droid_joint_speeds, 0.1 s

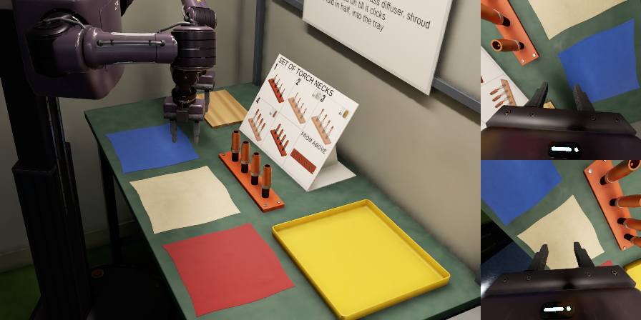R joints 94 1 -109 110 -71 -2 108, 304 50 162, 0 0 -100, 100 0 0, 51. L joints 105 67 -128 135 -69 -12 63, 306 250 161, 0 0 -100, -100 0 0, 51. Torso joints 846. Base. Camera 550 -1287 970, -5 84 -54, 100 8 3

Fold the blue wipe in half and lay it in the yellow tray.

[0.00, -0.01, 0.00, 0.01, -0.01, 0.00, 0.02, 0.53, 0.00, 0.02, 0.00, 0.02, 0.00, -0.01, -0.01, 0.54, 0.000, -0.011, -0.006, 0.16]
